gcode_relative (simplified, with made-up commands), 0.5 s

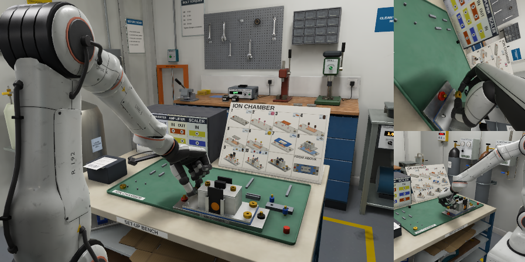R 601 3 44, 5 -45 -89, 99 11 0, 8, tips 24 44 154, 26 84 157, 9 63 93, -15 60 83, -31 58 75. Base. Camera -169 -343 491, 88 40 -27, 40 -91 -3

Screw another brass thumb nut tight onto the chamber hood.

G91 G1 X-0.3 Y0.3 Z-9.3 A0.0 B0.0 C0.0 S0.0
